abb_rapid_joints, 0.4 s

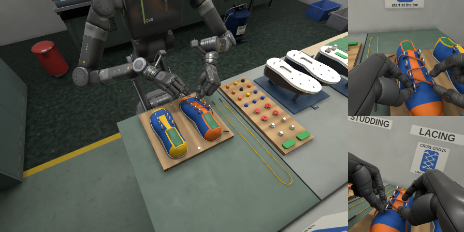R joints 26 39 -45 126 -17 -40 79, 496 -63 103, 60 51 -62, 72 0 69, 4, tips 15 33 124, 16 61 125, 6 44 74, -10 40 66, -21 39 59. L joints 40 24 -45 113 21 -63 73, 516 -10 74, 17 -63 -76, -99 -7 -15, 0, tips 15 -38 124, 16 -54 126, 7 -44 65, -10 -41 59, -22 -41 53. Torso joints 238. Base. Camera 928 -312 604, -56 24 -80, 45 89 -4
T_ROB_R: MoveAbsJ [26.1,38.7,-45.3,125.6,-17.1,-40.1,78.7], vmax, fine, tool0;
T_ROB_R: g_MoveTo 4.1;
T_ROB_R: Set_thumb [14.8,33.1,124.3];
T_ROB_R: Set_index [15.7,60.9,125.3];
T_ROB_R: Set_middle [6.3,43.6,74.3];
T_ROB_R: Set_ring [-9.7,40.3,66.0];
T_ROB_R: Set_little [-21.1,39.3,59.3];
T_ROB_L: MoveAbsJ [40.3,23.8,-45.2,113.5,21.1,-63.2,73.2], vmax, fine, tool0;
T_ROB_L: g_MoveTo 0.0;
T_ROB_L: Set_thumb [14.6,-38.3,124.3];
T_ROB_L: Set_index [16.4,-53.6,126.1];
T_ROB_L: Set_middle [6.5,-44.1,65.4];
T_ROB_L: Set_ring [-9.6,-41.5,58.8];
T_ROB_L: Set_little [-21.5,-40.5,53.2];
Set_torso [238.3];
Set_base [0.0,0.0,0.0];

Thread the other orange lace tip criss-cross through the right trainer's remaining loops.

T_ROB_R: MoveAbsJ [31.2,37.7,-47.8,126.2,-8.4,-49.6,77.2], vmax, fine, tool0;
T_ROB_R: g_MoveTo 3.9;
T_ROB_R: Set_thumb [14.8,32.7,124.2];
T_ROB_R: Set_index [15.2,61.7,125.3];
T_ROB_R: Set_middle [6.3,43.5,74.0];
T_ROB_R: Set_ring [-9.8,40.4,65.9];
T_ROB_R: Set_little [-20.9,39.3,59.3];
T_ROB_L: MoveAbsJ [39.5,24.0,-44.5,113.1,22.1,-61.5,73.5], vmax, fine, tool0;
T_ROB_L: Set_thumb [15.8,-45.8,122.3];
T_ROB_L: Set_index [17.6,-45.9,123.6];
T_ROB_L: Set_middle [6.5,-44.1,65.3];
T_ROB_L: Set_ring [-9.7,-41.6,58.7];
T_ROB_L: Set_little [-21.2,-40.6,53.1];
